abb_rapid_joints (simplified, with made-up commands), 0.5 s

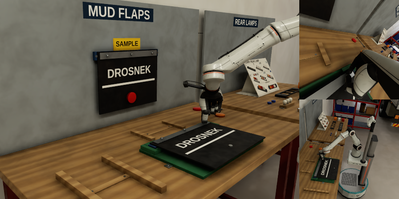R joints -37 26 100 -63 74 96, 593 232 47, 2 2 -100, 54 -84 0, 0, tips 24 50 155, 26 79 157, 9 62 97, -14 58 87, -30 57 78. Torso joints 508. Base. Camera -100 1319 460, 68 -70 -23, -71 -70 1
MoveAbsJ [-36.8,26.3,99.8,-62.9,74.4,96.4], v10, fine, tool0;
g_MoveTo 0.0;
Set_thumb [24.0,50.5,154.8];
Set_index [25.9,78.5,157.0];
Set_middle [9.2,61.8,97.1];
Set_ring [-13.9,57.9,86.6];
Set_little [-30.5,57.1,78.1];
Set_torso [507.8];
Set_base [0.0,0.0,0.0];

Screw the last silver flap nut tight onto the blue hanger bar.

MoveAbsJ [-31.9,46.2,67.0,-59.6,122.4,110.5], v300, fine, tool0;
Set_thumb [26.0,60.5,149.9];
Set_index [28.0,70.0,152.6];
Set_middle [9.2,63.1,92.6];
Set_ring [-14.9,59.7,81.6];
Set_little [-30.2,58.6,75.0];
